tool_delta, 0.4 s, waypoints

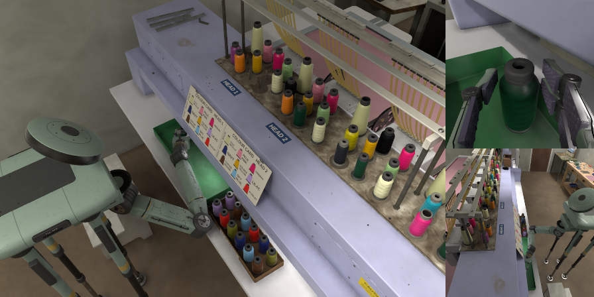R -315 1469 1428, -3 26 96, 100 0 3, 56. Base. Camera 1561, -5 75 66, 100 7 0

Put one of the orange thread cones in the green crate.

R520479416502500499500 B500500500
